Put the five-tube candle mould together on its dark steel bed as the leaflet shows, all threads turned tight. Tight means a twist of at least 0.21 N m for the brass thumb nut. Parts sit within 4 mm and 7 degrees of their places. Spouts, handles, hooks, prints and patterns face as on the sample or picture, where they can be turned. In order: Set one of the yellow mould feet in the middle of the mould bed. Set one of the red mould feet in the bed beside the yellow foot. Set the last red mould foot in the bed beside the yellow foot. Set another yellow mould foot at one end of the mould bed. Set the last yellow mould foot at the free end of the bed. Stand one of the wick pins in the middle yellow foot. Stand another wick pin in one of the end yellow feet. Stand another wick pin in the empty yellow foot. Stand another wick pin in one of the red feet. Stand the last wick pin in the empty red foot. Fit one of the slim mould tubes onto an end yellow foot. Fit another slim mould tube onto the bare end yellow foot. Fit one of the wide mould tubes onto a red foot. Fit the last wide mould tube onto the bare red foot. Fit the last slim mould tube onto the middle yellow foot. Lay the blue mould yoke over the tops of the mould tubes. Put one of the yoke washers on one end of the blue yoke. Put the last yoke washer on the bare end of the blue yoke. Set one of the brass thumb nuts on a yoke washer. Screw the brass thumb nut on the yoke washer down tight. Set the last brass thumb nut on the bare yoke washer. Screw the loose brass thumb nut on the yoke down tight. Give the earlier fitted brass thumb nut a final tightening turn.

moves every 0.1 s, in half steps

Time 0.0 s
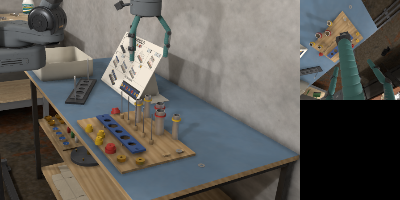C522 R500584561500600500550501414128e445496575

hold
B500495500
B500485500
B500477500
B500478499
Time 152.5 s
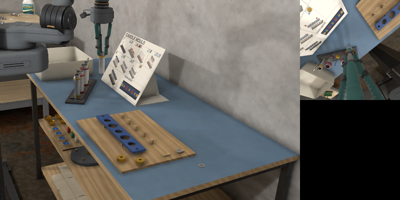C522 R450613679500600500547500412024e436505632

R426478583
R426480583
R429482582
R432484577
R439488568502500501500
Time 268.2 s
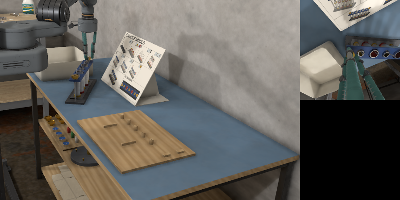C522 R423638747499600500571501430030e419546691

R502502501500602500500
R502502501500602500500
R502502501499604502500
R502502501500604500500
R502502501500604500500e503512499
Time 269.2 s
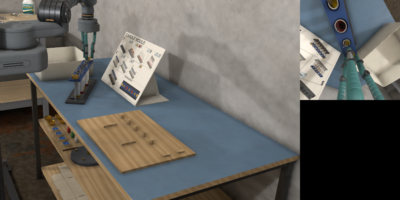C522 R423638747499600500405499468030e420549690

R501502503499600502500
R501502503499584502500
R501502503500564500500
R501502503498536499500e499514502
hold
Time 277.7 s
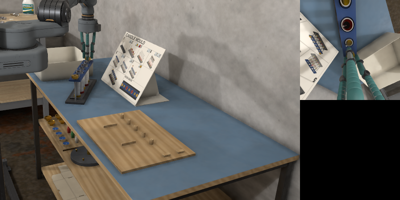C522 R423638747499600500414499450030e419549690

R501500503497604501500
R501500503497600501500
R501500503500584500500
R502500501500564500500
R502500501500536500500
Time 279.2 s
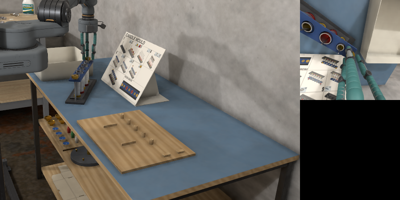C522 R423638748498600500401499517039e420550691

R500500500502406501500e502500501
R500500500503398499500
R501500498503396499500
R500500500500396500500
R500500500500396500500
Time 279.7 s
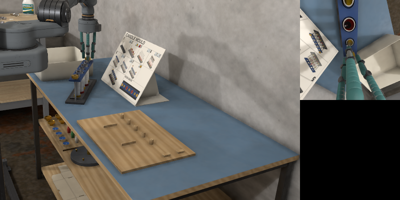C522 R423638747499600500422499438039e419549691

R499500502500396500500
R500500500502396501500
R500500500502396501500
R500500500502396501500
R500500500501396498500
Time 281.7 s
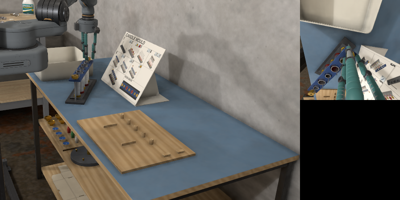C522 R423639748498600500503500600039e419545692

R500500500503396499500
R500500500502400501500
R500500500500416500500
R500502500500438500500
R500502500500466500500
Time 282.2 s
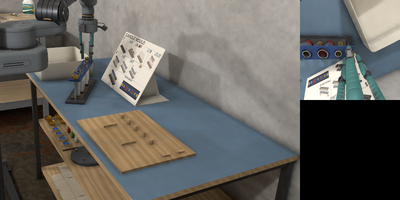C522 R423639748499600500432499574039e418545692

R501500498
hold
hold
R500500500500502500485
hold
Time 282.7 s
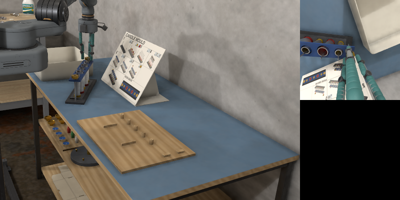C522 R423639748498600500426499567039e418544692

hold
hold
R499500502500498500500
R499500502500502500500
R500500500500522500500
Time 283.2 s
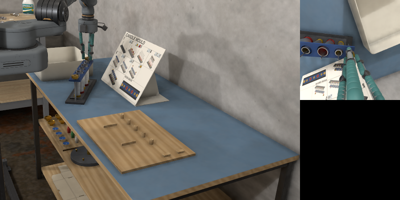C522 R423639747498600500426499568031e418545692

R502500501500548500490
R502500501500576500500e503506499
R500500500498594499500
R499500502498602499500
R499500502497604501500
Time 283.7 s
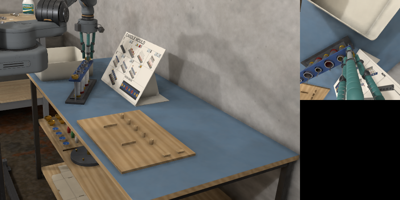C522 R423639747499600500479500598031e418545692

R502500501499604502500
R502500501500604500500
R502500501500604500500e503506497
R499500502499604502500
R499500502497604501500
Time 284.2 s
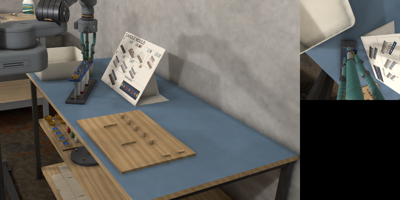C522 R423639747499600500576501565031e419546692

R499500502497604501500
R500500500500604500500
R500500500500604500500
R500500500500604500500
R499500502500604500500e502510501
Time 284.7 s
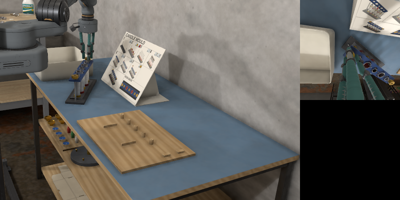C522 R423639747499600500596501474031e419546692

R499500502497604501500
R499500502499604502500
R499500502500604500500
R499500502498604499500
R499500502498604499500
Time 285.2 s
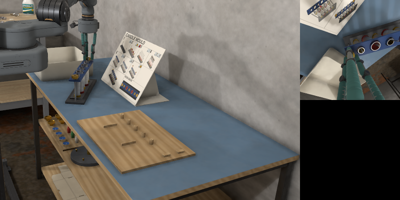C522 R423639747499600500532500405031e419547691

R499500502500604500500
R499500502500604500500e502510494
R501500503500604500500
R501500503499604502500
R501500503499604502500
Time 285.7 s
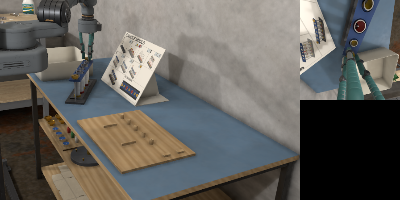C522 R423639747499600500440499420031e419549691

R501500503497604501500
R501500503498604499500
R501500503500604500500
R501500503500602500500
R501500503500586500500e503512499
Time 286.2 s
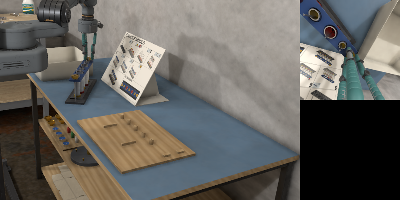C522 R423639747499600500400499495031e419550691

R501500503500564500500
R501500503500534500500
hold
R501500503500502500500
hold
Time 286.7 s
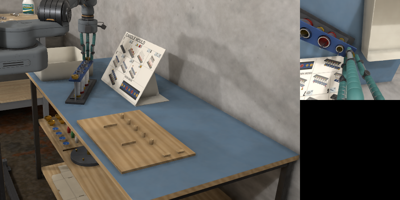C522 R423639747499600500406499535031e420551690

hold
R501500503500498500510
R501500503500498500508
hold
hold
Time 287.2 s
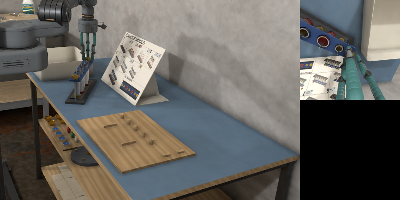C522 R423639748499600500406499534039e420551690

R499500497500496500500
R499500497500476500500
R500500500500452500500
R500500500500424500500
R500500500500406500500
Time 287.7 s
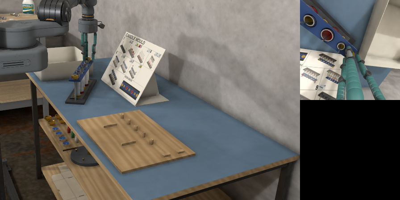C522 R423639748499600500400499501039e420550691

R500500500502398501500
R500500500502396501500
R501500498500396500500
R500500500501396498500
R499500502503396499500e499500502
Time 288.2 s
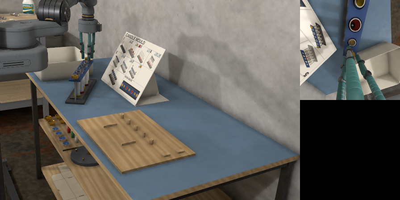C522 R423639748499600500443499418039e419548691

R500500500502396501500
R501500498500396500500
R500500500500396500500
R499500502502396501500
R500500500502396501500
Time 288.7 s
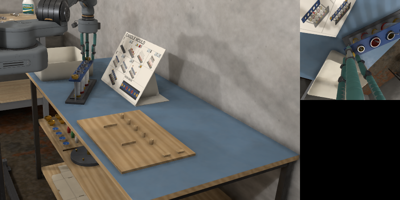C522 R423639748498600500536500407039e419547691

R501500498500396500500
R500500500500396500500
R500502500500396500500e500504500
R500500500502396501500
R501500498502396501500
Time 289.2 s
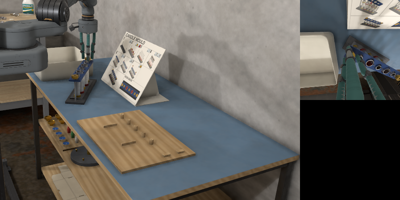C522 R423639748498600500595501468039e419547692

R500500500503396499500
R498500499501396498500
R499500502500396500500
R500500500500396500500
R500500500500396500500
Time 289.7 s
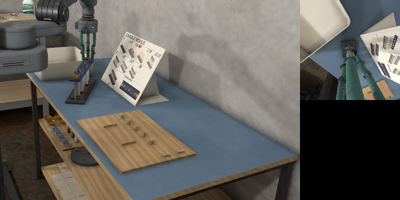C522 R423639748498600500579501561039e419546692

R500500500502396501500
R500500500502396501500e503504499
R500500500501396498500
R500500500501396498500
R500500500502396501500
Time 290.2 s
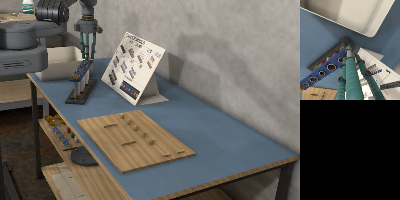C522 R423639748499600500494500600039e418545692

R500500500502400501500
R500500500500416500500
R500500500500438500500
R500500500500466500500
hold
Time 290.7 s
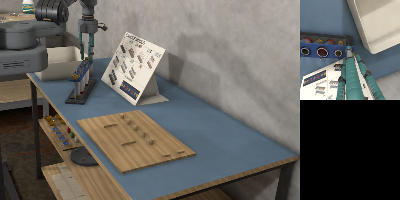C522 R423639748498600500426499567039e418545692

hold
R500500500500502500485
hold
hold
hold
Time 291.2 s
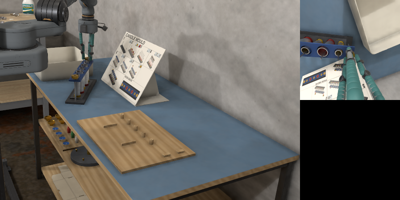C522 R423639747498600500426499567032e418545692

hold
R500500500500502500500
R500500500500524500490
R500500500500550500500
R499500502500578500500
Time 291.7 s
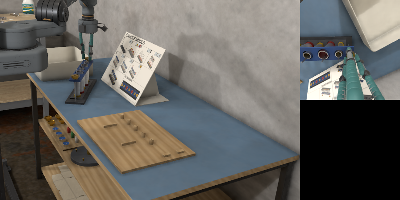C522 R423639747498600500440499580031e418545692

R499500502498598499500e501510498
R499500502498606499500
R500500500500608500500
R500500500500610500500
R499500502499610502500
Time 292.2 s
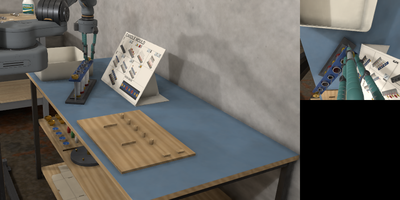C522 R423639747499600500532500595031e419546692

R499500502499608502500
R499500502497608501500
R499500502497608501500
R499500502500610500500
R499500502500610500500e503506492
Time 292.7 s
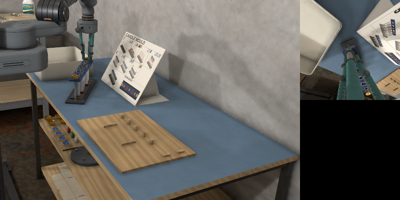C522 R423639747499600499595502532031e419546692

R499500502500608500500
R499500502500608500500
R499500502499608502500
R499500502499608502500
R499500502499610502500
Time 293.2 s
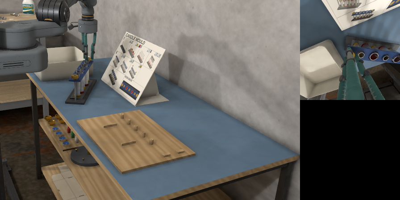C522 R423639747499600500570501429030e419547692

R499500502500610500500
R499500502498608499500e500508500
R499500502497608501500
R499500502499608502500
R500500500500610500500
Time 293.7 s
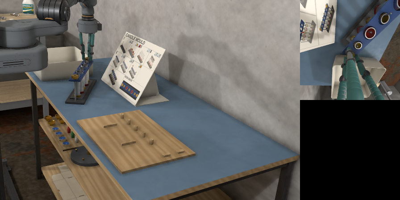C522 R423639747499600499487499401030e419548691

R499500502500610500500
R499500502500610500500
R499500502500606500500e502514494
R499500502500590500500
R499500502499570502500
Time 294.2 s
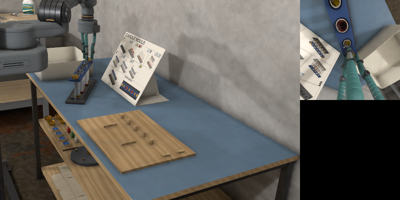C522 R423639747499600500408499461030e419550690

R499500502499542502500
hold
R500500500500508500500
hold
hold
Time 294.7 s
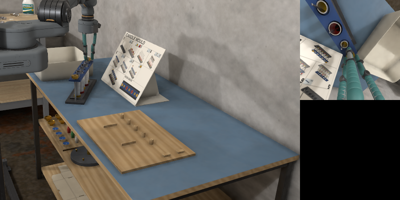C522 R423639747499600500403499477030e420550690

R499500502500506500510
R499500502500504500508
hold
hold
R501500498500500500500
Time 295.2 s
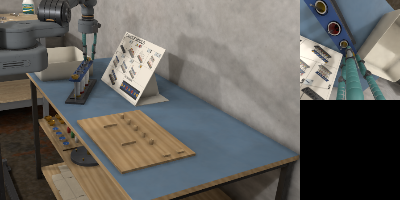C522 R423639748499600500402499479039e419550691

R501500498500484500500
R500500500500464500500
R500500500500446500500
R500502500500432500500
R500502500500426500500
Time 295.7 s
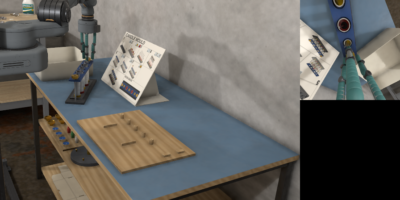C522 R423639748499600500414499450039e419549691

R500500500500426500500
R500500500502438501500
R500500500502454501500
R503500499500474500500
R500500500
